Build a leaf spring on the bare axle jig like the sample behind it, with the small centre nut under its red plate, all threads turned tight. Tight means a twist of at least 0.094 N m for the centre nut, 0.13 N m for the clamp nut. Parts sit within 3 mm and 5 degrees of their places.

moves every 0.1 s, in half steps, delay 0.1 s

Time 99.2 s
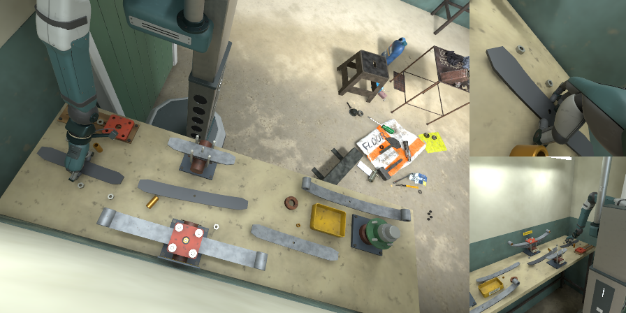C565 R414717317488599504469500405025t516519606i517574606m506543571e440583372

R500508504t503522493m500500497
R500502504m500500497
R500494502
R500482502m500500497
R498466502
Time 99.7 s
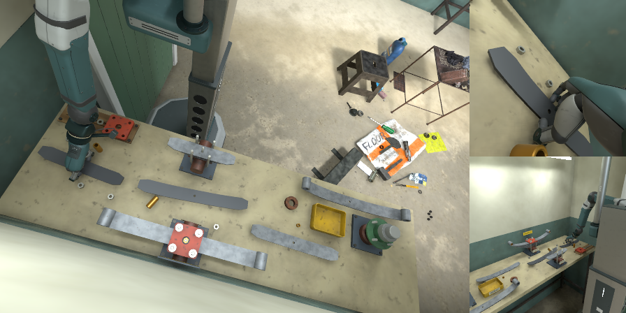C565 R414717317488599505469501405024t517520608i516574607m506544567e440582372

R498452502t501522491i504480491m500500497
R500434502
R504426504
R518428516m500501499
R535438529500498498500
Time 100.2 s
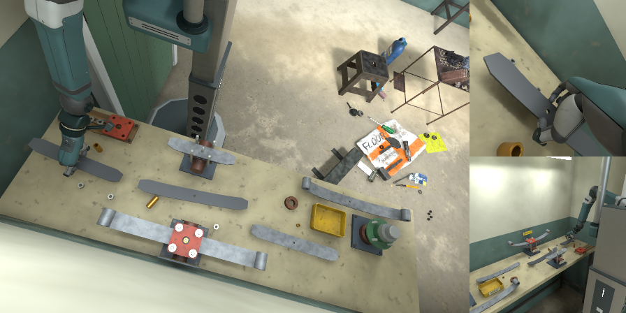C565 R414703318488599504470500405024t517520608i518574608m506544563e441570374

R545444539
R549448541500498498500
R551452543500496498500
R551454543500496498500
R551452543500496498500
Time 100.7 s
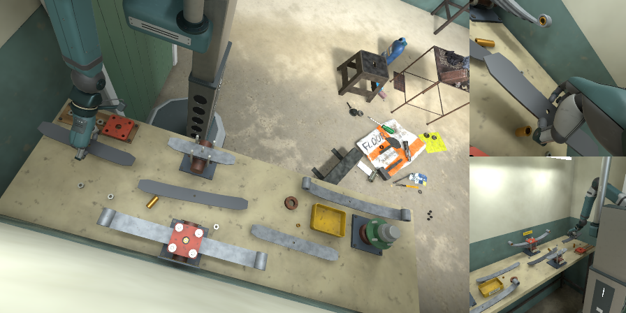C565 R426690328489599503472500404024t517520608i518574608m506545563e447554379

R551450543500496498500
R551452545500496498500
R549454543500496498500
R545458537500496498500
R539464531500496498500
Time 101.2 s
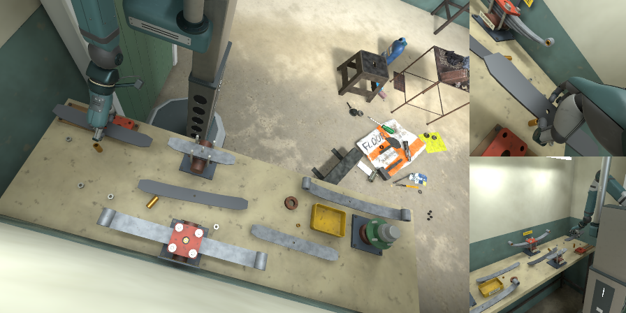C565 R439678339490600502475500403024t517520608i518574608m506545563e454541385

R528474521
R516484514
R506490506
hold
R502496500
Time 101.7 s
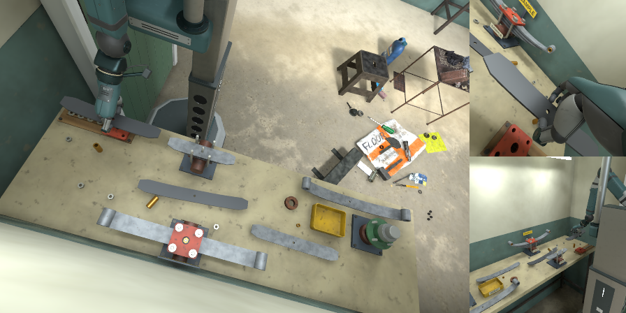C565 R444674343491600502477500403024t517520608i518574608m506545563e458535389

hold
hold
hold
B497500500
B488500500
B474500499
